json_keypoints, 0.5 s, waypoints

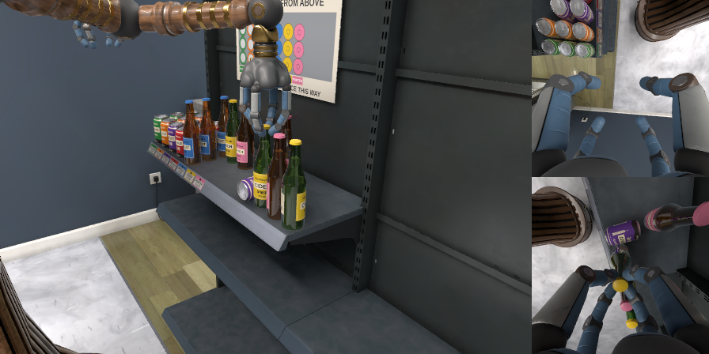R 631 -276 229, 0 0 -100, 53 -85 0, 19, tips 0 -19 179, 19 0 179, 0 20 179, -19 0 179. L 440 522 403, 0 0 -100, -63 -78 0, 100, tips 0 60 179, 59 0 179, 0 -60 179, -59 0 179. Base. Camera 62 -1096 502, 53 76 -38, 82 -57 1
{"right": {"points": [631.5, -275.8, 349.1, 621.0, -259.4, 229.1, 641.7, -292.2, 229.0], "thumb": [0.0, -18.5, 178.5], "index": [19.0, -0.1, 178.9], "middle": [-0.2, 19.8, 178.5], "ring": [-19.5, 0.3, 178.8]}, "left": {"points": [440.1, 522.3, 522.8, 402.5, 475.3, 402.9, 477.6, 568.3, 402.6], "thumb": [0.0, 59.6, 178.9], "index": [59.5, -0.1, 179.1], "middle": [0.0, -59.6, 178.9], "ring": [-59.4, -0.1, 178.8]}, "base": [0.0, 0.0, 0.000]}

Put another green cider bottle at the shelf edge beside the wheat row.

{"right": {"points": [596.8, -279.3, 377.0, 591.0, -269.2, 257.0, 602.7, -290.0, 257.1], "thumb": [0.0, 10.3, 159.0], "index": [-21.1, -0.3, 148.2], "middle": [-0.2, -19.0, 148.8], "ring": [20.8, -0.1, 148.3]}, "left": {"points": [439.5, 522.4, 522.8, 402.0, 475.4, 403.0, 477.1, 568.5, 402.7], "thumb": [0.0, 59.0, 178.8], "index": [59.1, -0.1, 179.0], "middle": [0.0, -59.2, 178.8], "ring": [-59.5, -0.1, 178.8]}, "base": [0.0, -0.2, 0.000]}
